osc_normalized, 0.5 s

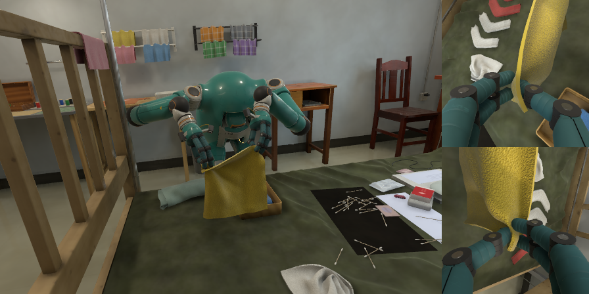R 708 -265 289, 64 24 -73, 70 20 68, 0, tips 0 -12 145, 12 3 147, -12 6 147. L 667 -75 301, 62 -34 -71, -77 -46 -44, 0, tips 0 8 147, 12 -8 148, -12 -8 148. Base. Camera 1448 -365 597, -93 19 -32, 22 97 -6

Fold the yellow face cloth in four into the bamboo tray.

[0.013, 0.009, -0.038, 0.041, 0.021, -0.135, 1.00, 0.000, 0.000, 0.000, 0.000, 0.000, 0.000, 0.000, 0.000, 0.000, 0.021, 0.021, 0.028, 0.080, -0.037, 0.042, 1.00, 0.000, 0.000, 0.000, 0.000, 0.000, 0.000, 0.000, 0.000, 0.000, 0.000, 0.000, 0.000]
